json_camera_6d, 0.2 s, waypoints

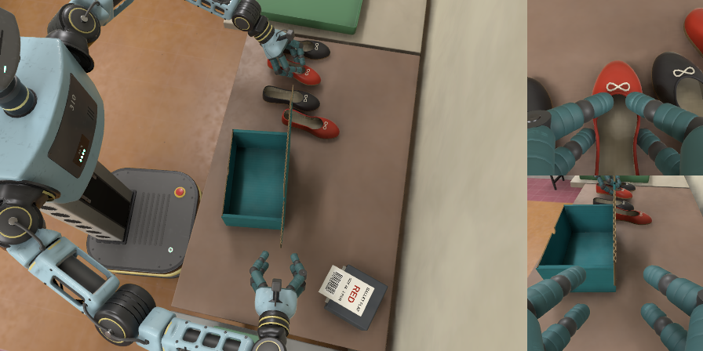R 34 191 926, 10 -64 76, 100 7 -7, 46, tips 19 -31 131, 19 31 131, -19 31 131, -19 -31 131. L 102 -331 1293, 67 51 53, -42 86 -29, 9, tips 19 16 127, 19 -9 126, -19 -25 130, -19 25 130. Base. Camera 1158, -4 -34 -94
{"right": {"position": [0.034, 0.191, 0.926], "rotation": [0.005, -0.762, -0.647, 0.995, 0.067, -0.072], "gripper": 0.046, "thumb": [0.019, -0.031, 0.131], "index": [0.019, 0.031, 0.131], "middle": [-0.019, 0.031, 0.131], "ring": [-0.019, -0.031, 0.131]}, "left": {"position": [0.102, -0.331, 1.293], "rotation": [0.606, 0.030, -0.795, -0.422, 0.859, -0.290], "gripper": 0.009, "thumb": [0.019, 0.016, 0.127], "index": [0.019, -0.009, 0.126], "middle": [-0.019, -0.025, 0.130], "ring": [-0.019, 0.025, 0.130]}, "base": [0.000, 0.000, 0.000]}

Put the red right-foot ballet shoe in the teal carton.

{"right": {"position": [0.034, 0.191, 0.925], "rotation": [0.003, -0.762, -0.648, 0.995, 0.066, -0.074], "gripper": 0.046, "thumb": [0.019, -0.031, 0.131], "index": [0.019, 0.031, 0.131], "middle": [-0.019, 0.031, 0.131], "ring": [-0.019, -0.031, 0.131]}, "left": {"position": [0.078, -0.328, 1.263], "rotation": [0.564, 0.077, -0.822, -0.491, 0.832, -0.259], "gripper": 0.009, "thumb": [0.019, 0.016, 0.127], "index": [0.019, -0.009, 0.126], "middle": [-0.019, -0.007, 0.125], "ring": [-0.019, 0.007, 0.124]}, "base": [0.000, 0.000, 0.000]}
